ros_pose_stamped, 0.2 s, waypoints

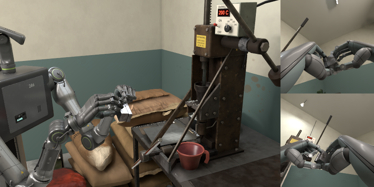R 684 -47 458, 71 68 -18, 32 -8 95, 34, tips 18 26 148, 24 78 149, 4 77 149, -15 76 145, -32 74 129. L 696 -18 451, 58 -78 -25, -31 7 -95, 19, tips 20 -31 148, 18 -81 149, 8 -53 75, -12 -51 66, -26 -50 61. Camera 1165 -909 817, -39 87 -30, 92 40 -3
right_pose: {position: {x: 0.6836, y: -0.0474, z: 0.4576}, orientation: {x: 0.397, y: 0.659, z: 0.617, w: 0.166}}
right_gripper: {position: 0.0336}
right_thumb: {thumb_x: 0.0182, thumb_y: 0.0261, thumb_z: 0.1482}
right_index: {index_x: 0.0245, index_y: 0.0777, index_z: 0.1492}
right_middle: {middle_x: 0.0044, middle_y: 0.0773, middle_z: 0.1490}
right_ring: {ring_x: -0.0151, ring_y: 0.0764, ring_z: 0.1446}
right_little: {little_x: -0.0323, little_y: 0.0743, little_z: 0.1294}
left_pose: {position: {x: 0.6958, y: -0.0176, z: 0.4506}, orientation: {x: -0.325, y: 0.720, z: -0.598, w: 0.133}}
left_gripper: {position: 0.0187}
left_thumb: {thumb_x: 0.0197, thumb_y: -0.0307, thumb_z: 0.1481}
left_index: {index_x: 0.0182, index_y: -0.0812, index_z: 0.1494}
left_middle: {middle_x: 0.0078, middle_y: -0.0531, middle_z: 0.0749}
left_ring: {ring_x: -0.0119, ring_y: -0.0512, ring_z: 0.0664}
left_little: {little_x: -0.0264, little_y: -0.0499, little_z: 0.0606}

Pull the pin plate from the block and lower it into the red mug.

right_pose: {position: {x: 0.6805, y: -0.0490, z: 0.4602}, orientation: {x: 0.394, y: 0.659, z: 0.618, w: 0.169}}
right_gripper: {position: 0.0188}
right_thumb: {thumb_x: 0.0192, thumb_y: 0.0759, thumb_z: 0.1282}
right_index: {index_x: 0.0240, index_y: 0.0557, index_z: 0.1415}
right_middle: {middle_x: 0.0053, middle_y: 0.0683, middle_z: 0.1451}
right_ring: {ring_x: -0.0140, ring_y: 0.0718, ring_z: 0.1434}
right_little: {little_x: -0.0320, little_y: 0.0740, little_z: 0.1292}
left_pose: {position: {x: 0.7005, y: -0.0113, z: 0.4493}, orientation: {x: -0.343, y: 0.716, z: -0.589, w: 0.154}}
left_gripper: {position: 0.0031}
left_thumb: {thumb_x: 0.0231, thumb_y: -0.0759, thumb_z: 0.1280}
left_index: {index_x: 0.0261, index_y: -0.0360, index_z: 0.1285}
left_middle: {middle_x: 0.0078, middle_y: -0.0531, middle_z: 0.0748}
left_ring: {ring_x: -0.0121, ring_y: -0.0516, ring_z: 0.0661}
left_little: {little_x: -0.0260, little_y: -0.0499, little_z: 0.0608}
